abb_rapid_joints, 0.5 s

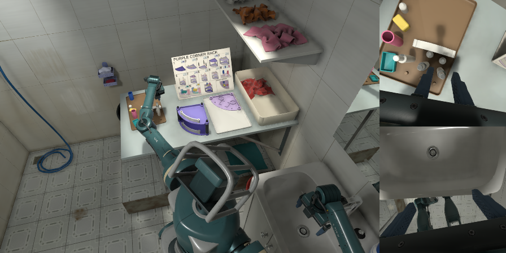R joints 107 52 -85 116 -72 101 -104, 380 -202 181, 0 0 -100, -18 -98 0, 110. L joints 84 98 -67 48 -111 86 33, 203 848 142, 4 34 -94, 100 -9 1, 35. Torso joints 347. Base. Camera -171 -304 1165, 31 60 -74, 85 -52 -6
T_ROB_R: MoveAbsJ [107.1,52.3,-85.3,116.4,-72.2,101.5,-103.5], vmax, fine, tool0;
T_ROB_R: g_MoveTo 110.0;
T_ROB_L: MoveAbsJ [83.8,98.3,-67.0,48.5,-111.2,86.2,33.4], vmax, fine, tool0;
T_ROB_L: g_MoveTo 35.2;
Set_torso [347.1];
Set_base [0.0,0.0,0.0];

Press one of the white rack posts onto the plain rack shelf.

T_ROB_L: MoveAbsJ [80.4,100.5,-77.7,52.1,-102.7,77.0,37.8], vmax, fine, tool0;
Set_base [0.0,0.1,0.0];
